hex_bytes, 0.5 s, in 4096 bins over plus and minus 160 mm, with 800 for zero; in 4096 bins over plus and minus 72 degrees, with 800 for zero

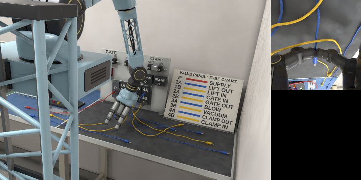R -43 625 1246, -28 96 2, -36 -9 -93, 0, tips 0 -13 158, 30 106 172, 0 7 161, -30 100 175. Camera 1528, 2 34 94, 100 -6 0

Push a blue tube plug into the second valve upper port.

76C7267838777FD961FFF80080C8018008008008007F47F4800800800
